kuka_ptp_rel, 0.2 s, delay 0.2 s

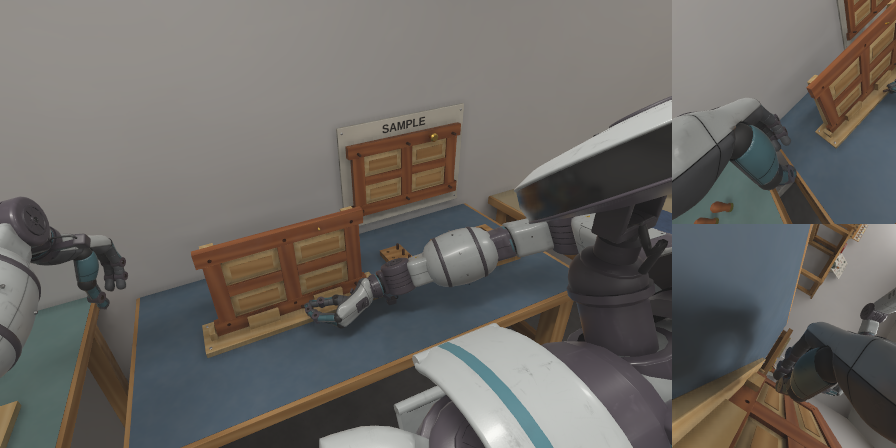R joints 100 30 -100 95 4 17 -26, 729 188 885, 67 73 -14, -74 66 -12, 0, tips 21 47 154, 33 63 155, 9 66 155. L joints 135 83 -94 89 99 -67 -12, 700 619 1134, 0 0 -100, -96 29 0, 37, tips 22 -29 153, 33 -86 155, 9 -86 155. Torso joints 429. Base. Camera -65 370 1610, 82 -28 -50, -37 -93 -9

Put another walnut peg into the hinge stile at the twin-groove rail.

R: PTP_REL {A1 -0.31, A2 -0.61, A3 0.06, A4 -1.40, A5 -0.11, A6 0.74, A7 -0.06}
L: PTP_REL {A1 -0.05, A2 -0.02, A3 -0.03, A4 -0.13, A5 0.08, A6 0.05, A7 -0.12}
L: GRIP(37.0)
